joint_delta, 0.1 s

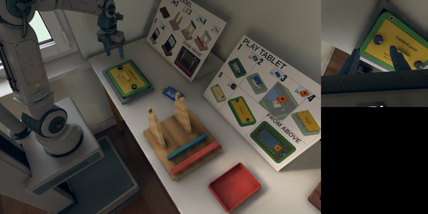R joints -25 10 1 113 0 58 172, 435 181 870, -1 -1 -100, 55 -83 0, 60. Torso joints 333. Camera 173 -568 1473, 34 49 -80, 81 -58 -2

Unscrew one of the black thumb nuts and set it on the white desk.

R308511279497550501498500
